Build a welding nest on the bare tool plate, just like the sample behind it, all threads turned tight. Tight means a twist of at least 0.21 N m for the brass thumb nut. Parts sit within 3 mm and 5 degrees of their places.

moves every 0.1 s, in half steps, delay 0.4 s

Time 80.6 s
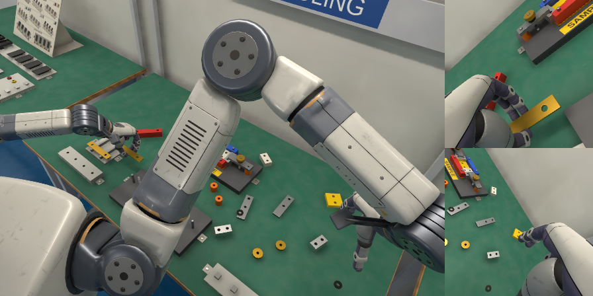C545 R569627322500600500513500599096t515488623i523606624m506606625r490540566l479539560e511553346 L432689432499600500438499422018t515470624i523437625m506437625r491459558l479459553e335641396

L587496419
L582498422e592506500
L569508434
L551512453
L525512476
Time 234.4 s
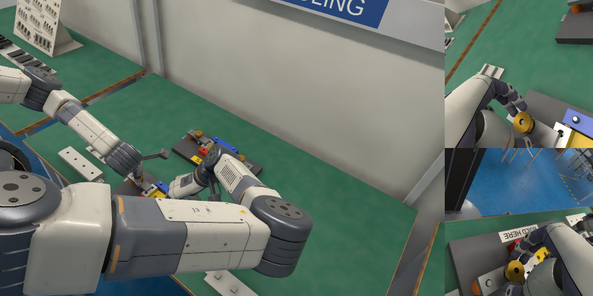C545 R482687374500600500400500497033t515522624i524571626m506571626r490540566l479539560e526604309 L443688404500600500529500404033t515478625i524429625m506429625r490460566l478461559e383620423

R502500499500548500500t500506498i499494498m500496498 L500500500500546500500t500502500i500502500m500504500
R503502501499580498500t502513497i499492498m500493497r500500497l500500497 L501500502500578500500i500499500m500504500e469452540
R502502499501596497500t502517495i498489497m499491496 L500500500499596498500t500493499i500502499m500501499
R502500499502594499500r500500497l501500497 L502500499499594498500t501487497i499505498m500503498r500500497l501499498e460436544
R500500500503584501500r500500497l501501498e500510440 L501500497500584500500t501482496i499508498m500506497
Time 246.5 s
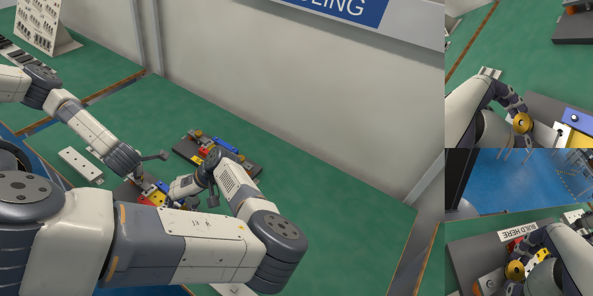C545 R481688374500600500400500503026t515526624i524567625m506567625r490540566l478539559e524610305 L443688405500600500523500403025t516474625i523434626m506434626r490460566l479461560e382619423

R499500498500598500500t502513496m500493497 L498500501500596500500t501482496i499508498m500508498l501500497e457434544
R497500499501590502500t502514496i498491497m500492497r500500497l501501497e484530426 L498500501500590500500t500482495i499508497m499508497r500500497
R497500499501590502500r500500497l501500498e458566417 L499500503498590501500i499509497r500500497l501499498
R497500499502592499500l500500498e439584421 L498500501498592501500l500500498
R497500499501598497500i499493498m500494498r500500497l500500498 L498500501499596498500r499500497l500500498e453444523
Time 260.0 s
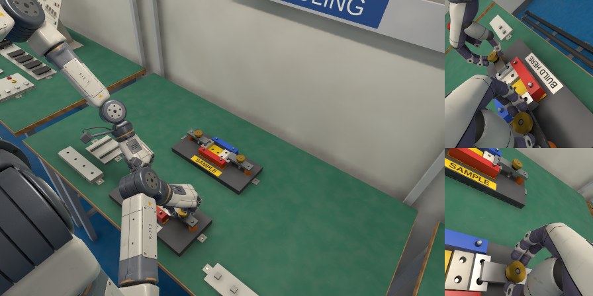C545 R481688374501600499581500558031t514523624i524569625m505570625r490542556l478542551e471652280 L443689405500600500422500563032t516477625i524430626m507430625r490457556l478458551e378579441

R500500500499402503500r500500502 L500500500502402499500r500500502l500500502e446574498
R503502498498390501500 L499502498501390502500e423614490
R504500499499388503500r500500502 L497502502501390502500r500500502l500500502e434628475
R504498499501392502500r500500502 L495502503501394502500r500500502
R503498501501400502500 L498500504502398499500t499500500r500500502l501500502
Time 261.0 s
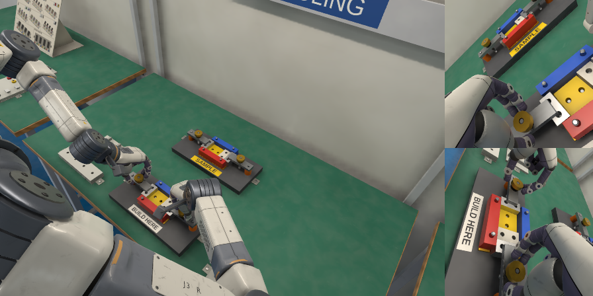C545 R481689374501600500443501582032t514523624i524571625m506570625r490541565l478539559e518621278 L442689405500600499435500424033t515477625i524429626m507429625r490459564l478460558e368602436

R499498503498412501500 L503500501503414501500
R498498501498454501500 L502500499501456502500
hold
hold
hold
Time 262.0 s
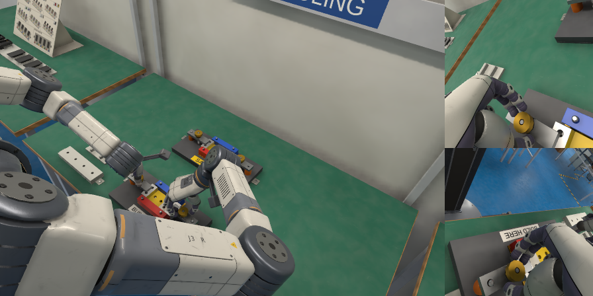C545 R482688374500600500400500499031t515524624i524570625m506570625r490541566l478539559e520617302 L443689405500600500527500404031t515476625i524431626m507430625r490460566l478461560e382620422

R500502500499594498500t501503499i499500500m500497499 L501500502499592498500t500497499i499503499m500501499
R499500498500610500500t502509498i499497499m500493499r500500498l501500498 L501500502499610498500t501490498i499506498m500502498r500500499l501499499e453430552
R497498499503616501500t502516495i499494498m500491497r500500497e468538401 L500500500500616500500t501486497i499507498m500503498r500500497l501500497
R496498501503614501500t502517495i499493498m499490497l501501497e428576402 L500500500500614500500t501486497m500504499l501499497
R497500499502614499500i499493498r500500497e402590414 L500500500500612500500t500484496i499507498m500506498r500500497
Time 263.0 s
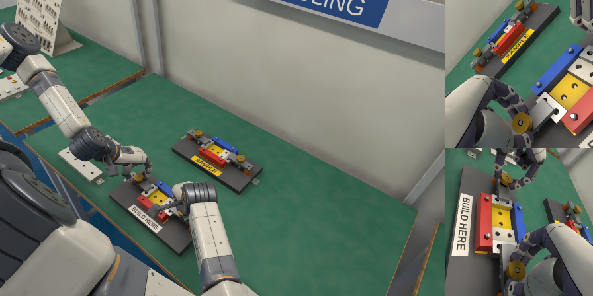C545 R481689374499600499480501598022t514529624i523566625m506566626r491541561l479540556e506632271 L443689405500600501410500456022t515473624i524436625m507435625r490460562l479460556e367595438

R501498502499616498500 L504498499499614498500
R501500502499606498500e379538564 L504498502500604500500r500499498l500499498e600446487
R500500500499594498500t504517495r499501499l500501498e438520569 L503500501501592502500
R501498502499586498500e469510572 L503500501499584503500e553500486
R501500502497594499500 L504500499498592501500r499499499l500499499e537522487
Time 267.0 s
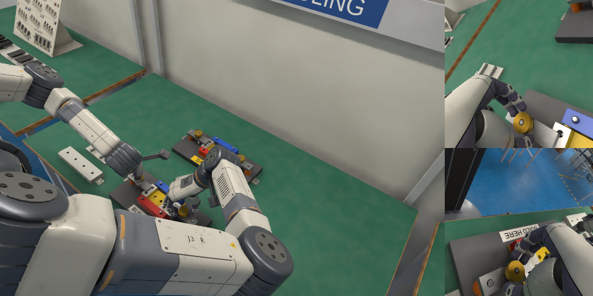C545 R481688374499600500400499497032t515523624i524570625m506571625r490540566l479539560e520618303 L443689405500600500529500404033t515477625i523429626m506429626r490460566l479461560e384619423

R500500500500528500500t500499500i500496500m500496500 L500500500500526500500t500500499i500506500m500506500
R500500500500550500500t500501500i499500500m500499500 L499500503500550500500t500495499i500502499m500502499e484470526
R500502500499582498500t501508498i499498499m500497499r500500499l500500499 L501500502500582500500t500488497i499504498m500504497r500499498l500499498
R501502497499606498500t502516496i499496499m500495498r500500497l501500497 L500500500500606500500t501481495i499506498m500506497r500500497l501500497e459432550
R497500499502614499500t502517495i499492498m500492497e479524403 L500500500500614500500t501480494i499507498m500507497r500500497l501500497
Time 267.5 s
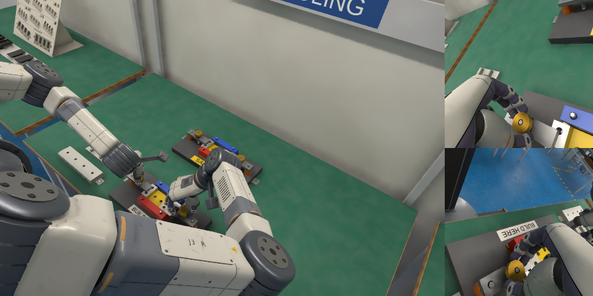C545 R481689374499600500400499510025t515527625i524567625m506568625r490540566l479539560e520618299 L443689405500600500517500401024t515474625i524435626m506435626r490460566l479461560e383617425

R496498501503612501500i499491498r500500497e445558402 L501498502499614498500r500500497l501500497
R497500499502610499500i499491498m499491497r500500497l501500497e421576413 L499498503499610498500t500482495i499508498r500500497
R498500501500608500500 L501500502499608498500r500500497l500500498e446440527
R498500501499612498500t503516495r500500497 L501500502499612498500r500500497l500500498e468430524
R498500501499614498500m500492497r500501497l500500498 L501498502499614498500
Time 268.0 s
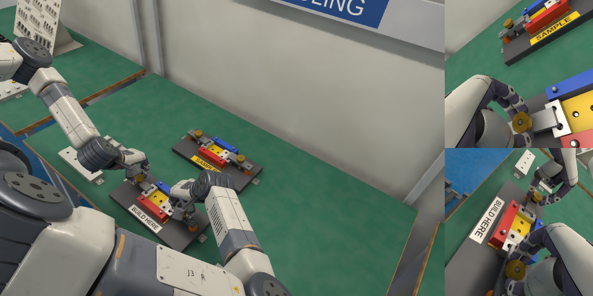C545 R481689374500600499439500580022t514529624i523566625m507566625r490540563l479539557e517623279 L443689405499600500439500421022t516472624i524435625m506435625r490460562l479461556e374602435

R499500503501618497500 L501498502499618498500r500499498l500499498
R499500503501620497500 L503500501500618500500
R499498503499618498500r500501498l500501498 L503500501500616500500
R498500501499620498500e353552564 L503498501500616500500m500508497r500499499l500499499
R501500502497618499500e401530582 L503498501498616501500e584472484
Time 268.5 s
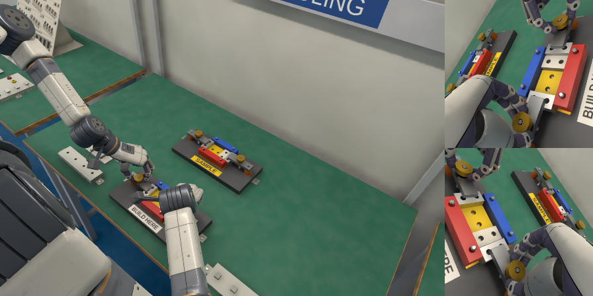C545 R481689374499600499518501598022t514529624i524566625m506566625r490540559l479539554e498638269 L443689405500600500400500493022t516472624i524435625m506435625r490460559l479461553e368588440

R501498502497616499500m500493498r499501499l500501499e420518596 L504498499498614501500e564504483
R501498502496616498500 L503498498498614501500r499499499l500499499e545534484
R498498501498598497500 L502500499500596500500e525540488
R498498501499556498500 L501500502500554500500
hold
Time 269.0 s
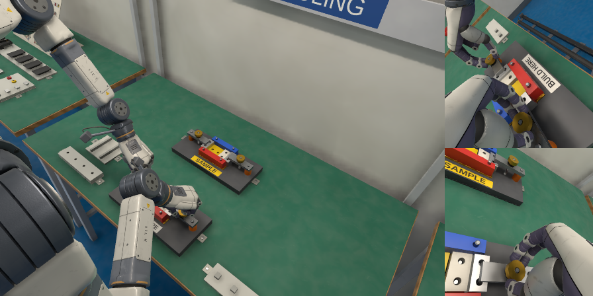C545 R481689374499600500596501529022t514528624i523565625m506565625r490542556l479541551e461653284 L443689405501600500448500585022t515472624i524435625m506435625r490459557l478459552e388574439

L502498499
R498498501497500499500
hold
hold
hold
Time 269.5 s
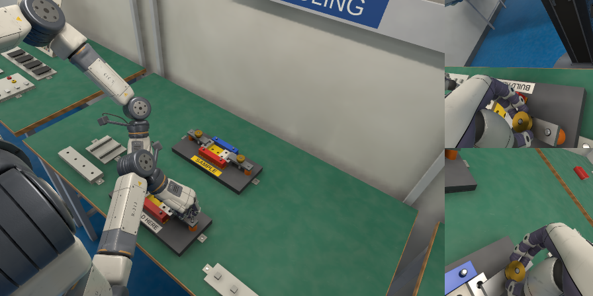C545 R481689374500600501599500485022t514528624i523565625m506565625r490542556l478541551e451654295 L443689405501600500489500599022t516471624i524435626m506435625r490458556l478458551e392580437

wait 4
R498496501500492500500t502510498i499496499m500496498 L502500499500492500500t500491498i499505499m500505499e489506502
R498496501500476500500t500501500i500499500m500499500 L502500499500476500500t500499500i500501500m500501500e467512508
R500498500501440502500t500498500i500502500m500502500 L500500500501440502500t500502500i500498500m500498500e429520517
R500498500501406502500t500496500i500504500m500504500 L500500500500406500500t500503500i500496500m500496500
R499500498500386500500t500496500e613486406 L500500500500386500500t500504500i500495500m500494500r500501502l500501501
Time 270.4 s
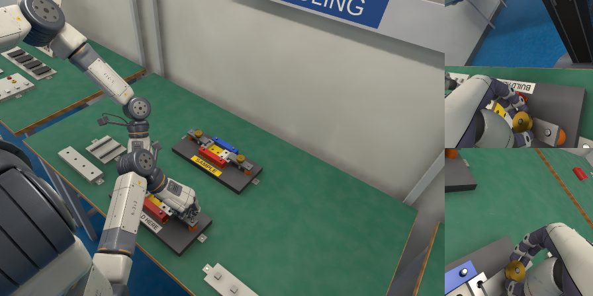C545 R481689374500600499599500487022t514528624i523565625m506566625r490542556l478541551e451654295 L443689405500600500487500599022t516472624i524435626m506435625r490458556l478458551e391580437

R501500497500384500500 L502498499499384498500t500504500i499496500r500500504l501502503
R502502496499398503500t500499500m500502500r500500503l500500502 L502498499499400498500t500502500i499498500m500498500r500501503l501502506
R502500496499420503500i500501500r500499504l500499503 L500500500500420500500r500501506l500500504e514474500
R500500500501432502500t501500500r500498508l501498506 L499500503500432500500l500501502
R500500500501426502500r500499506 L497502502500426500500r500501505l500500502e484518501
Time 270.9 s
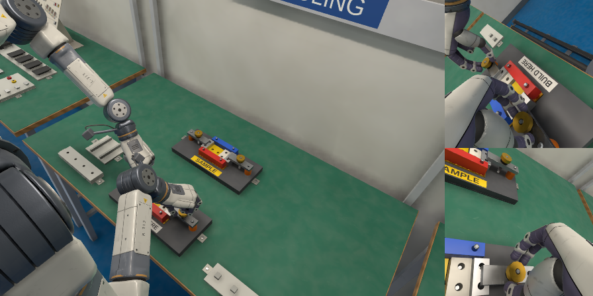C545 R481688375501600499587500549031t514524624i523570626m506570626r490542556l478541551e465653282 L443689405500600500430500571031t515476625i524430626m506430626r490459557l478459552e379580440

R500502500501408502500l500500503 L498500501502408499500r500500502e452558501
R502502499498392501500r500500502l500500502 L499502498501394502500i500501500r500500502e429602492
R503502498498386501500r500500502l500500502 L497502499501388502500l501500501e427630478
R506500498499390503500 L497502502501390502500
R504500499502396503500 L496502505501394502500l500500501
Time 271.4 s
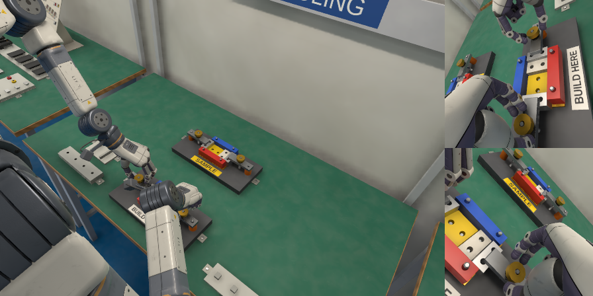C545 R481688374500600499526501596033t515523624i523571626m506571626r490540564l479539557e494640270 L444689405501600499400501501034t515478625i523429626m506429626r490460565l478460557e376579441

R506498501502402503500 L501500502502400499500
R504498502501428502500 L503500501502426499500l500501501
R503498501499462503500e516484530 L504498499502462499500
hold
R500500500
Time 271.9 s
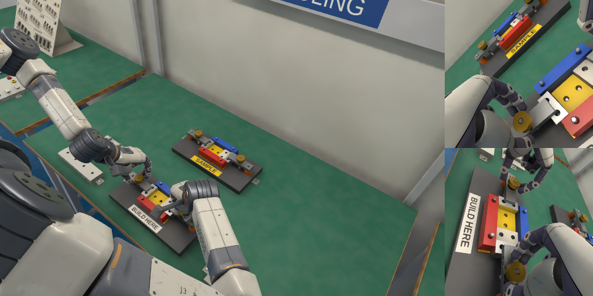C545 R481689374501600500447501585033t515523624i523571626m506571626r490540566l478539559e516624277 L443689405500600499432499427033t515478625i523430626m506429626r490460566l478460559e368601436

L500500500
R501500502500502500500t500505500i500494500m500494500 Lt500494500i500506500m500506500
R500500500500508500500 L500500500500508500500e502490506
R500500500500516500500i500494500m500494500 L501500502500516500500t500494500i500507500m500506500
R499500498500524500500t500499500i500499500 L501500502500524500500t500499499i500502499m500506499
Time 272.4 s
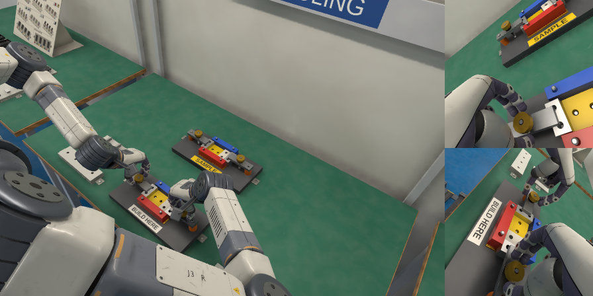C545 R481688374500600500428500569033t515523624i523571626m506571626r490540566l478539559e520619283 L443689405500600500452500412033t515478625i523430626m506429626r490460566l478461559e371609432

R500502500499536498500t501508498i500496499m500496498r500500499 L500500500500536500500t500496499i500503499m500502499
R497502499499562498500t502517495i499492497m500492496r500500497l501500497e457542454 L500500500500562500500t500487497i499507498m500504498r500500498l501500499e473456521
R499502498499586498500t503522493i499489496m500490495e431566441 L502500499500588500500t501481495i499510497m500506497r500500497l501499497
R497500499500606500500i498491497r500500497 L500498500500606500500
R498500501502612499500i498490497r500500497l501501498 L500500500499612498500t502481494i499510497m500507497r500500497l501500497
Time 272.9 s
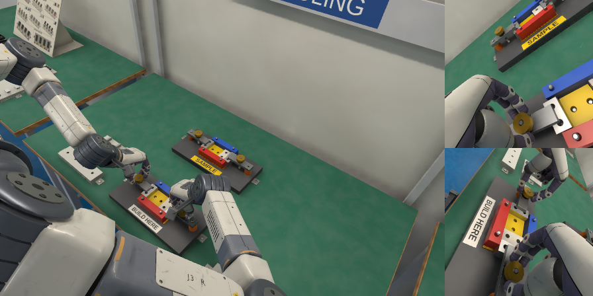C545 R481688374500600500439500579025t515526624i524565626m506566626r490540566l478539559e519620280 L443689405500600500439500421025t515475625i524434626m506436626r490460566l478461559e370606434

R498500501502618499500l501501498 L500498500499616498500t502480494r500500497l501500498
R498498501501616497500m500490497r500500497l500500498 L502498499499614498500t502478494i498512497m500508497l500500498
R499498503499618498500t505520494l500500498 L503498498499614498500t501478493i498513496r500500497l500500498
R499500503499618498500r500501497l500500498 L503498498498616501500m500509497l500500498
R498500501499618498500e364548571 L502498499498616501500r500499497l500499498e606446485
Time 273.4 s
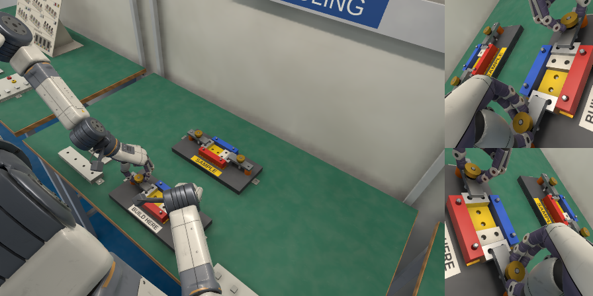C545 R481689374499600500509501600021t514528624i524564625m506565625r490540562l479540555e503634271 L443689405500600500401500484022t515472624i524435625m506436625r490460562l479461556e365593439

R498500501499616498500r500501498l500501498e402530587 L502498499498616501500e584480481
R499498503499618498500e415518599 L501498497498618501500e558514482
R499498503499612498500t507520494m499490496r500501498 L501498497501610502500r500499498l500499499e542534483
R498498501497578499500 L499498498501576502500
R499498498497536499500t511521494i498492498m499489495r500501499l500501499
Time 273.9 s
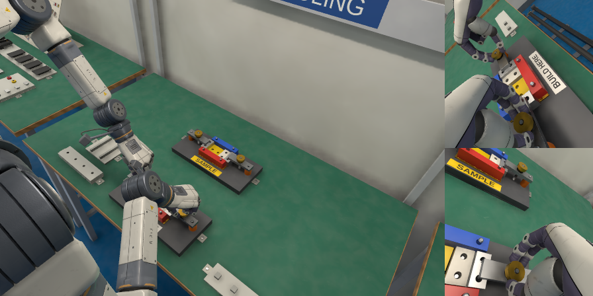C545 R481689374499600500588501547021t513528624i524564625m506565625r490541558l479540553e469652278 L443689405501600500432501573021t516472624i525435626m506436625r490460558l479460553e384574440

Lr500498499l500499499
R499500496500502500500t513521494m499487495r499501500 L499498498
L499498498500500500500
Rt514521493
R499500498500496500500t508512498i499495499m500493498 L499498498500496500500t500488497i498507498m500505498e488504503
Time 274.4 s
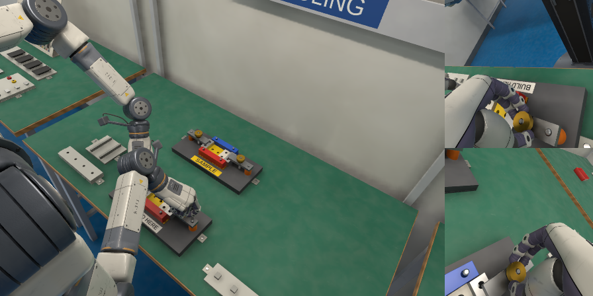C545 R481689375500600499599500486021t509528623i524563625m506566625r490542556l478542551e453654296 L443689405500600500489500599021t517472624i525435626m506436625r490458556l478459551e393579437

R499500498500488500500t500501500i500499500m500499500 L499498498500486500500t500499500i500501500m500501500e480508506
R499500496500470500500t493498500i500503500m500502500r501500500 L497498499500466500500t500502500i500498500m500498500
R498500497500444500500t494496499i500505500m500504500 L497498499500438500500t500504500i500496500m500496500
R499500496498422501500t496496499i500505500m500505500e571498430 L499500498500416500500t500505499i500495499m500494499r500501502l500501501
R499500498499410503500m500503500 L500500500500404500500t499504499i499496499m500495499r500502504l501502505
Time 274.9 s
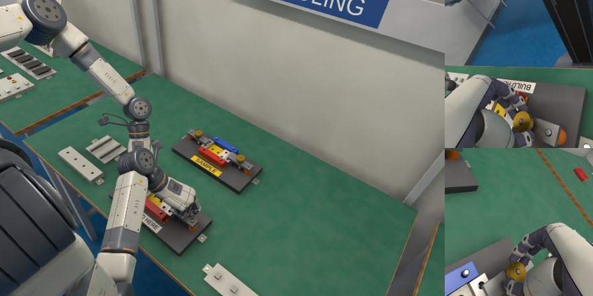C545 R481689375500600500599500487021t516528624i524562625m506566626r489543556l478542551e453653296 L443689405500600500487500599022t517472624i524434626m506436625r490457556l478458551e393579437

R499500498501408502500t502498500i500503500r500498503l500498503 L500500500500402500500t499502500i499498500m500497500r500503505l500501503
R497500499501408502500t504500501i499503500r500497504l500499503e597470433 L501498502500402500500i499500500r500501506l501502505
R497500499501408502500t504500501r499498506l501498506 L500500500500404500500l501501504
R500500500501408502500t503500501l501499503 L500500500499404498500t499499500m500501500r500500504e478512503
R499500498501408502500r500500503 L500500500501402497500l500500502e460546501
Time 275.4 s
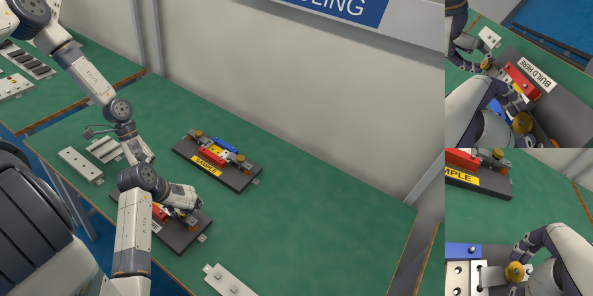C545 R481689374500600499592500540032t510523623i525568625m506571626r491543556l478542551e465653284 L443689405500600500433500574034t516478624i524429625m506429625r490459559l478459554e383577440

R499498498501408502500t501500500r500500502l500500502 L500500500502402499500r500500502l500500502e434582496
R499498498501424502500r500500502 L497502502501420502500e436586491
R500498500501456502500r500500502 L495502503501454502500
Rr500500502l500500502
hold
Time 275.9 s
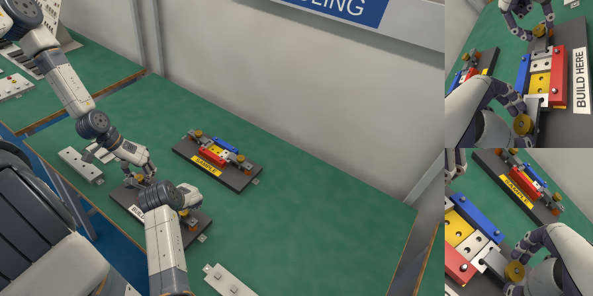C545 R481689374500600499539501592033t514522625i524571625m506571626r490540563l479540556e489643272 L444689405501600499400501500033t515478624i524429625m506429625r490460565l479461558e376579441

hold
hold
hold
hold
R499502498500498500500
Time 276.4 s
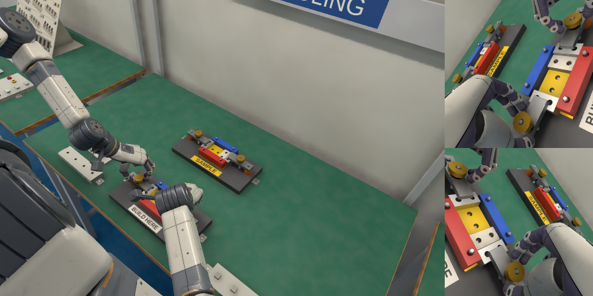C545 R481689374500600500513500599033t515523624i524571625m506571626r490540566l478539559e501636270 L443689405500600500404500472033t515477624i524429625m506429625r490459566l479461560e368590440

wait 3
R500500500500502500500t500505500i500495500m500494500 Lt500495500i500504500m500505500e493504500
R497500499 L500500500500502500500e487508499
R497500499500504500500t500505500i500495500m500494500 L498500501500504500500i500504500m500505500e484510499
R497500499500504500500t500505500i500495500m500499499 L500500500500504500500t500501500i500504500m500505500e487508499
R499500498500506500500t501500500i500497500 L500500500500504500500i500504500m500505500e490504500
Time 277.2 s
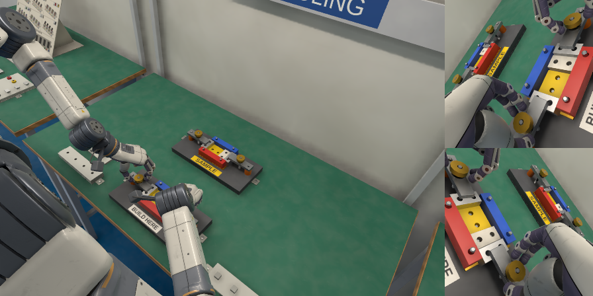C545 R481689374500600500513500599033t515523624i524571625m506571626r490540566l478539559e501636270 L443689405500600500404500472033t515477624i524429625m506429625r490459566l479461560e368590440

Rt502513496i499493498m500491496r500500499l501500499 L500500500500506500500t500498500i500499500m500501500
R500500500500506500500t503526490i498487495m500484494r500500497l501500497 L499500498500506500500t501484496i499506498m500506497r500500499l500500499
R498500501500508500500t504535485i497482493m499480492 L497500499500508500500t503470490i498513496m500512494r500500497l500500497e493500500
R500498500500520500500t504535484i497482493m499480491r500500497 L499500498500520500500t504463484i498518493m499517491e488498501
R500498500500532500500r500500497l501500498 L500500500500532500500t504465485m499517491r500500497l501500497
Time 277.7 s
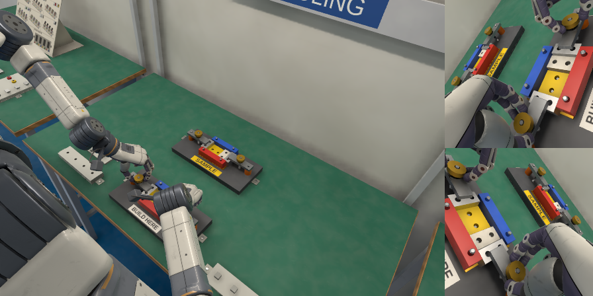C545 R481689374500600500516500599025t514527625i524566626m506568626r490540566l478539559e500637270 L443689405500600500403500475026t515476624i524434625m506436626r490459566l479461560e365592440

R500498500500540500500t505534485m500481492l501501498 L500498500500540500500t504465485i497519493m499518491r499500497l501499498
R500498500500540500500r500500497l500501498 L502498499500540500500t502468487i497517494m500516493l501499498
R502498499500540500500 L502498499500540500500t501467486i497518494r500500497l500500498
R502498499499540498500t510534485i498484494m499480491r500501497l500500498 L501498497500540500500t499465485i498519494m500516493l500500498
R502498499499542498500 L501500497500540500500r500499497l500500498
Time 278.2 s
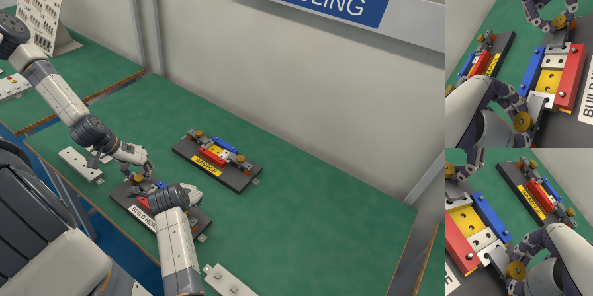C545 R481689374500600500532501595020t512530624i524564625m506566625r490540561l479540555e493641270 L443689405500600500400500492020t517471624i524435625m505437624r491459562l479461556e365589440

R502498499499542498500t513534485m500479491r500501498l500501498e455522519 L501500497500540500500l500499498
R502498499500542500500 L501500497500540500500
R502498499500542500500t516534485m500479490r500501499l500501499 L501500497500542500500t497465484i496519493r500499498l500499498
R501498497500542500500 L501498497498542501500
R501498497499542498500t519534485m497478490r499501499 L499498496498542501500
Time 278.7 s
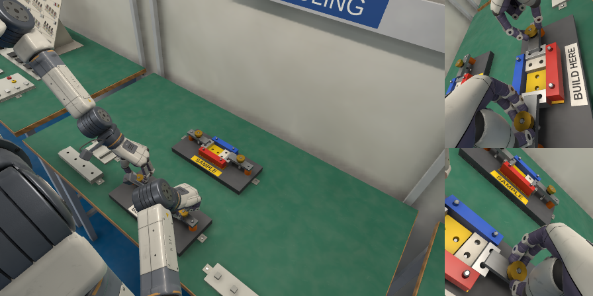C545 R480689374499600500559501581019t508530623i525562624m505567626r490541558l479540553e483646272 L443689405500600500402500522020t519471624i525434625m506438625r490459559l479460553e370583441

R501498497499540498500t520534484r499501499l500500499 L501498497500540500500
R501498497499542498500 L501498497500540500500t495466485m500515493r499499500e530488494
R501498497498542501500t521535483i495486494m498477489r500501499 L498500497500540500500
R501498497498544501500 L498498497500542500500
R501498497498542501500t523535483e464506536 L498498497500542500500t492466484e524498493
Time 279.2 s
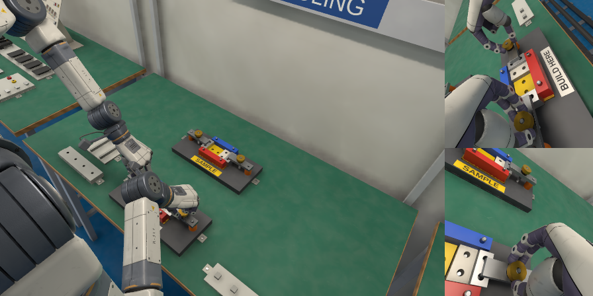C545 R481689375500600500583500556018t506531623i526561624m508567626r490542557l478542551e472651278 L443689405500600499415501553019t520471624i523434625m505438625r490458556l478459551e380575441

R501500494499540498500 L498498497501540502500e518506495
R502500489497528499500t496527487i497486495m497477490 L498498497501528502500
Rt492511496m497481492 L497498495t489467485i498522492
Ri498486495m498482492
Rt491512494i497485495m499482492 Lt487467485m501513494
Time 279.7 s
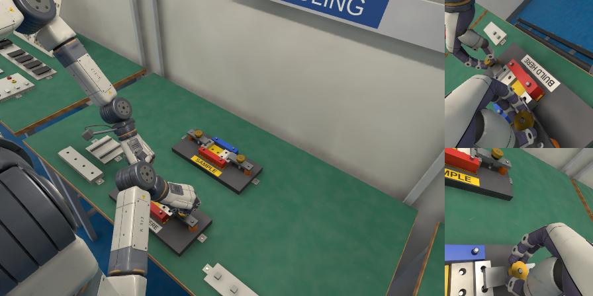C545 R480689376499600501596500527010t525538621i524559623m508568626r490543556l478542551e462653286 L444689406500600499438501578019t521470624i523433625m505439625r489457556l478459551e387574439

R486500490t491513493i497484494m500481491
R486500490498498501500t492510495i498487495m500483492r500500501l500500501 L495498496502500499500t495483495i500511497m501507497
R486500490498494501500t490495502i500497498m499494496r500498503 L495498496502498499500t500499500i500500501m499500500
R486500490498488501500t487477507i500509501m498505499r500498506l501498505 L495498496502494499500t500502500i500498500m499498500
R486500490498484501500t487470508i501513501m500510500r500498509l501498507 L495498496500490500500t499504500i499496500m500496500
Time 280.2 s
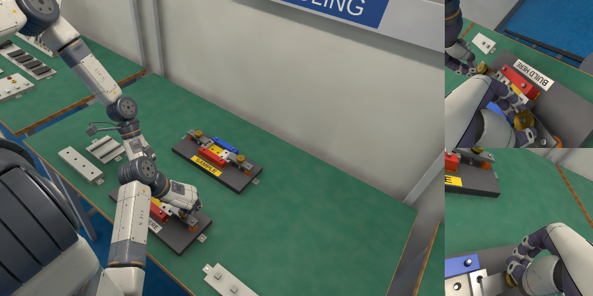C545 R482689376500600500599500514000t529553616i523557624m506561625r490543556l478542551e460654289 L444689406500600499447500585019t522470624i523433625m505440624r489457556l478459551e388574439

R486500490498480501500t484465509m499511501l501498506 L495498496500486500500t496506500i500494499m501491500r500501502l500501501e483506504
R488504489498474501500t484462507i500506500m499507501l500499504 L497498495500480500500t494505500i500495499m501491500r500502504l501502505
R489508488497458502500t482459506i500502500m499502500l500500502 L498498497501466497500t494503500i501499500m502492500r500501503l500501504
R488510486497436502500t480458504m500499500 L499500498502448499500t495501500i501503500m501497500r500501506l500501503
R498504494501422502500t490487500e586476439 L499500498500436500500m501500500l501501504
